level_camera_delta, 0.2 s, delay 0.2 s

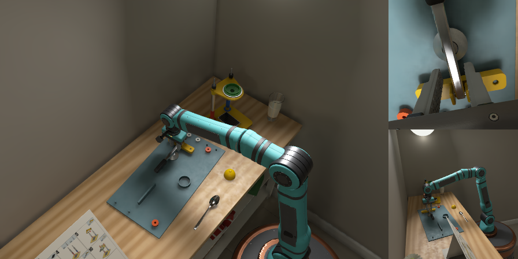R -95 1280 950, 1 100 2, -83 0 56, 30. Base. Camera 1347, 0 77 64, 100 0 0

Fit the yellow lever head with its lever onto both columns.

R500517500500500500500 B500500500
